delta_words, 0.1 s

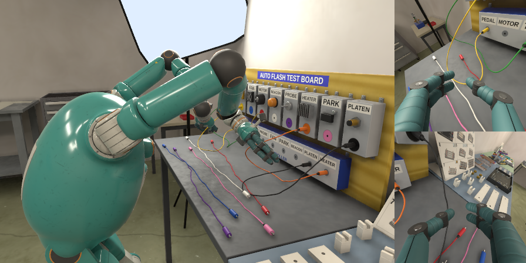R 233 302 812, 56 53 -63, -53 -36 -77, 20, tips 0 -19 146, 12 18 146, -12 18 147. L 42 331 1311, 11 57 81, 90 29 -32, 20, tips 0 19 145, 12 -18 147, -12 -18 147. Base. Camera 462, 0 25 97, 100 2 0

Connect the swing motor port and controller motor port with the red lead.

R left 7 down 16 away 1 cw 7 open 1t500500500i500500500m500501500 L left 25 down 19 away 44 tipaway 1 ccw 7 tipleft 1t500500500i500500499m500499500 B500500500
